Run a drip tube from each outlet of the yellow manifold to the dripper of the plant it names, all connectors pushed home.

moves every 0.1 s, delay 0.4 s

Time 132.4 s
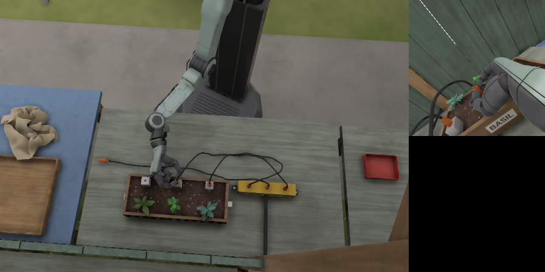C570 R476828320574528438437494423002t523540629i524569631m508554576r486552567e500821450

R501502500
R500503500
R500504500
R500504500
R500504500
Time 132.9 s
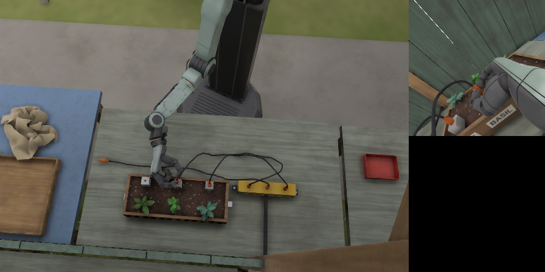C570 R476829320575527440437502422002t523540629i524569631m508554576r486552567e500821450

R500504500
R500504500t500508497i502490494
R501504500t500510496i503488493
Rt500511495i503487491
Rt500513495i503485491
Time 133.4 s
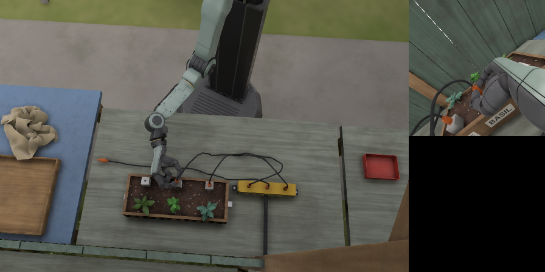C570 R476830320575527440437502422002t524540629i524569631m508554576r486552567e500821450

Rt499515494i502484490
Rt499515493i502484489
hold
hold
Rt501512495i501485490
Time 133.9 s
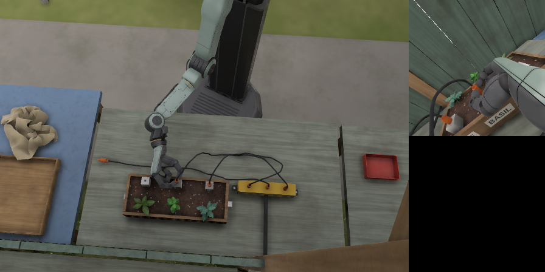C570 R476830320575527440437502422002t524540629i525569631m508554576r486552567e500821450

Rt501514494i500484489
Rt501512495i501485490
Rt502514494i504484489
R500497500t501513494i500485490
R499491499t502515493i498485490
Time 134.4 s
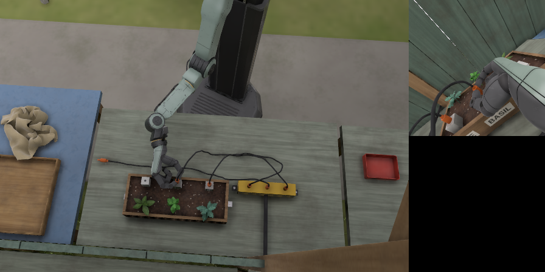C570 R476831320575527440437502422002t522541629i524569631m508554576r486552567e500821450

R500490500
Ri503484489
Rt502510496i503488492m500500499
R500499500t501506498i501491494
hold
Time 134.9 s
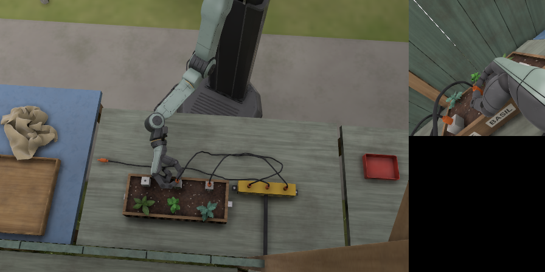C570 R476828320575527440437502422002t522540629i524569631m508554576r486552567e500821450

hold
hold
hold
hold
hold
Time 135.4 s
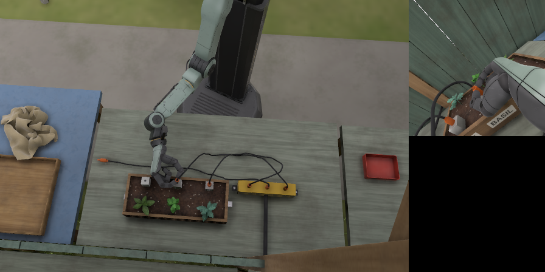C570 R476828320575527440437502422002t523540629i525568631m508554575r486552567e500821450

R500501497501500499500
R501503495502500499500
R501503497
R500503499
R500503500
R500504500
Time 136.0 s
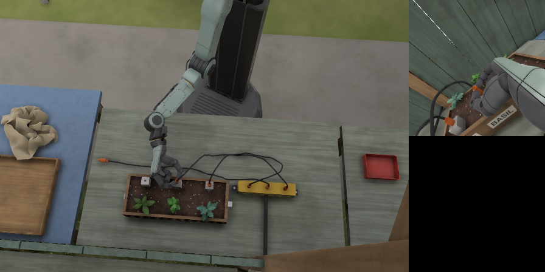C570 R476828319575527440437504422003t523540629i525568631m508554575r486552567e499821449

R500504500
R500504500
hold
hold
Rt501509497i502490494m500500501
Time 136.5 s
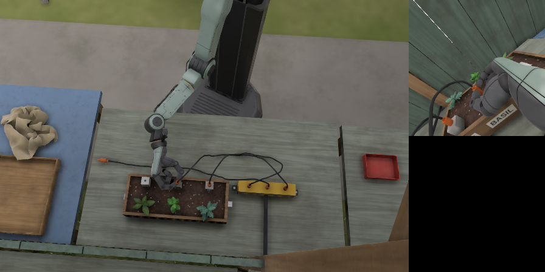C570 R476830319575528440437504422003t523540629i525568631m508554575r486552567e499821449

Rt501510496i502489493
Rt501512495i502488492
Rt502514494i503486491
R500502501t502518492i504482488
R499503504t503526486i505476482
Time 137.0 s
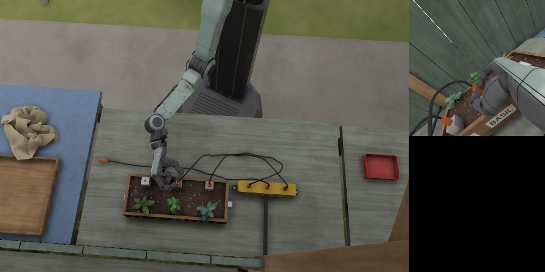C570 R476831319575528440437504422002t523540629i525568631m508554576r486552567e499820449

R498504505t503527485i503476481
R498504504t504527484i505474479
hold
Rt505527484
hold
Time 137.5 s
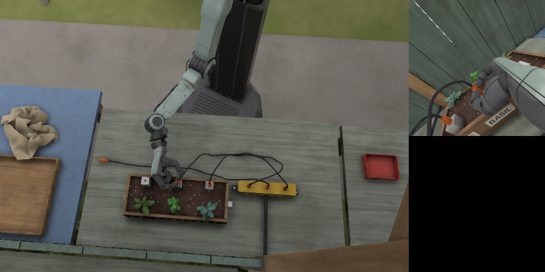C570 R476831320575527440437503422002t522541629i525569631m508554576r486552567e500821450

R499503503
R499506503
R500509504
R500512504
R501514504
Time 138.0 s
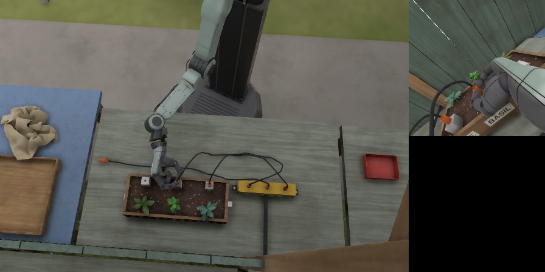C570 R476832320575527440437503422002t522541629i525569631m508554576r486552567e500821450

R501514504
R502515504
R502516504t502527483i506473480
R502518504
R502518504
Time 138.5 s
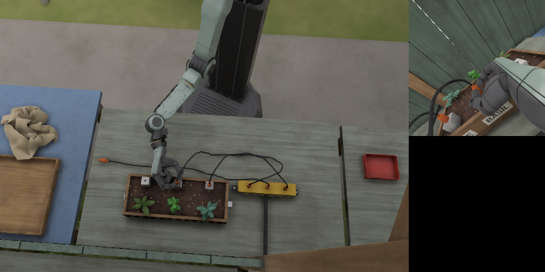C570 R476834320575527440437503422001t525542629i525569632m508554576r486552567e500821450

hold
hold
R501508502t499521488i504478486
R500502500t499507497i501492496
R500500500t500499500i501500500
Ri500501500
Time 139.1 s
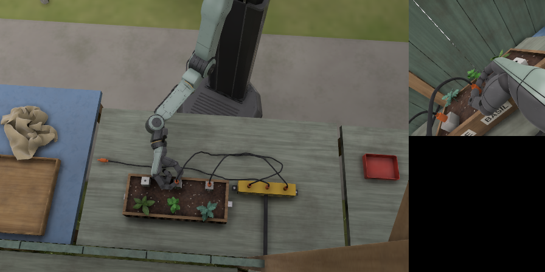C570 R476835320575527440437502422001t527542629i525570632m508554576r486552567e499821450

Rt501499500i500501500
Ri499501500
Rt500497500i499503500
Rt499492501i499508498m500499504r500499503
Rt497490500i499509498m500499507r500499506
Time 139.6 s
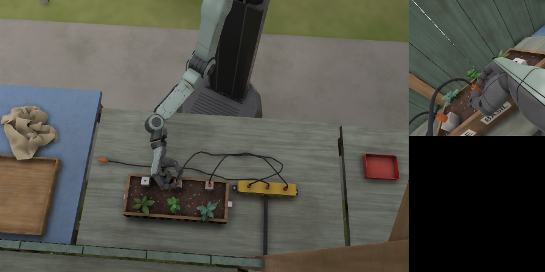C570 R476835321575528440437504422004t527540629i525572633m508554576r486552567e500821450

Rt496495499i499505498m500500507r500499506
Rt497500499i500500499m499500507r500499507
R496499504t498503500i500498500m499500506r500499506
R488497510m500499505r500498505
R480494518m500499503r500499503
R472490525
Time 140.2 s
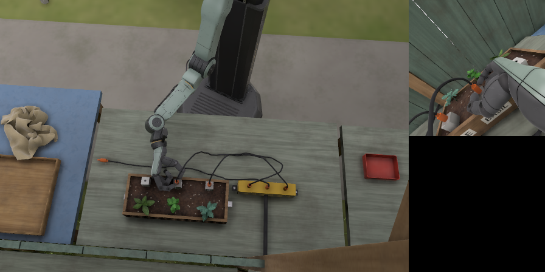C570 R476835320575528440437504422015t523532628i523580630m508553584r486550574e500821450

R467486531501499504500m500500501
R463482534504497511500
R463482533507495517500
R464483531509493521500
R464486528509492524500
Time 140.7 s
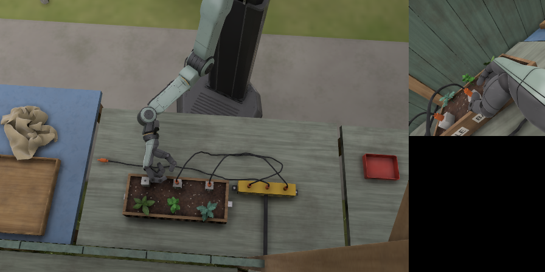C570 R464830331575530441437503422012t522535629i523578631m508552589r486549579e497821454

R463488526510492525500
R462491524510492524500
R460494522510493524500
R459499519510493525500
R459504516510492525500
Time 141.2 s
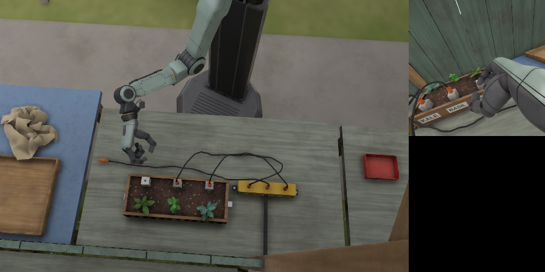C570 R443824349562565456447492415012t522535629i523578631m508552589r486549579e486818452

R459511512510492524500
R460517507509493524500
R463523502509493524500
R467527498509493525500
R471531494509494525500
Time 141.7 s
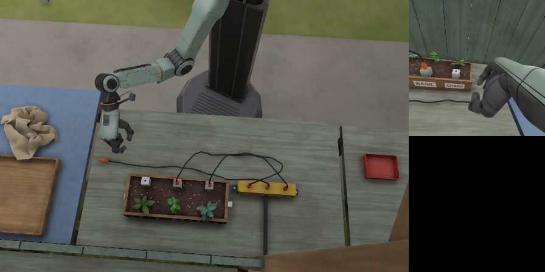C570 R419826360530593477465488407012t522535629i523578631m508552589r486549579e474811447

R475532491509494524500
R480532489508494522500
R484531489506495519500
R490528490504497514500
R495523492502498509500
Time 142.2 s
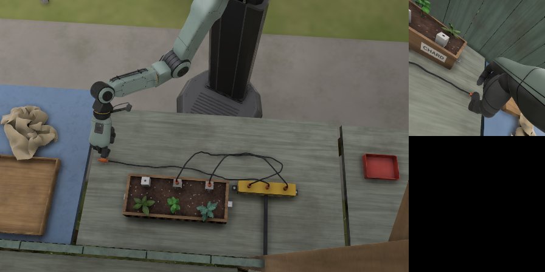C570 R400842359488599495482493402012t522535629i523578631m508552589r486549579e473809443

R498516494501499505500
R500508497
hold
hold
hold
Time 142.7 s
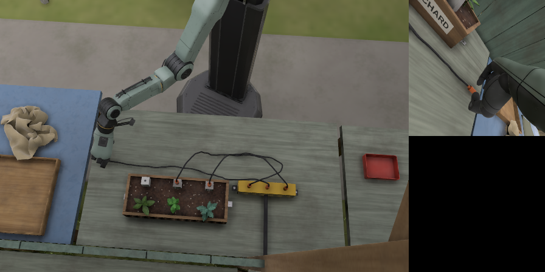C570 R393855355466594502489498401012t522535629i523578631m508552589r486549579e476810441

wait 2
R495507494
R490514489
R492515491
R498514497t500501500i500498500
R500511500t500505500i501495500
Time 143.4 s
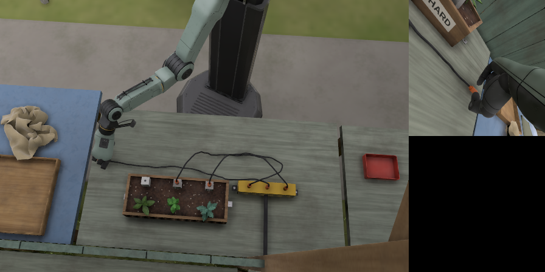C570 R393856355466594501489497401012t522535629i523578631m508552589r486549579e475809440

R501508501i501495500
Ri501495500
Ri500495500
Ri500495500
Rt500497500i499500500
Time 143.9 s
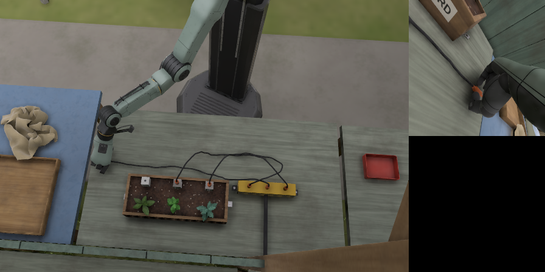C570 R390863352466594501489497401008t522537629i524575631m508552589r486549579e473807438

Rt501503497i501496497m500500499r500500499
Rt501510495i502491495m500500496r500500496
R500502500t502514493i503486493
Rt501511495i502489495m500500496r500500496
Rt501511495i502488494m500500496r500500497
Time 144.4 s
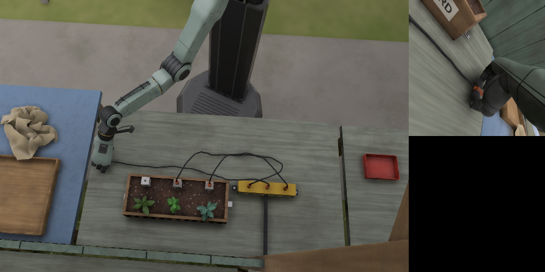C570 R390863352466594501489497401005t522538629i524571630m508552589r486549579e473807438

Rt501512495m500500496r500500497
R500499500t501514494i502486493m500500496r500501497
R501491500499501497500m500500496r500501497
R502480499498502493500t501512495i502487494m500500496r500501497
R504473497496503488500t501508497i502491496m500500497r500501497
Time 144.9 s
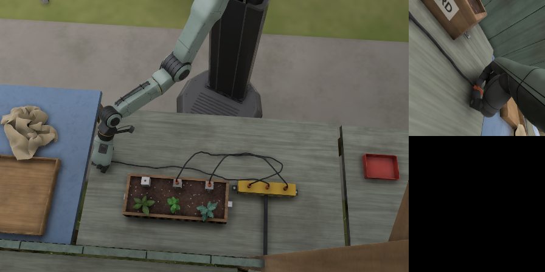C570 R390864352466594501489497401001t523540627i525569629m508552583r486549574e473807438

R507472496494504483500t501506498i501492497m500501497r500501497
R512471494493505478500t501508497i502491495r500501498
R517470491492506475500t501510496i502489494r500501499
R521472488492506474500t502512495i503488493
R524474487492506474500t502513494i503487492m500501500
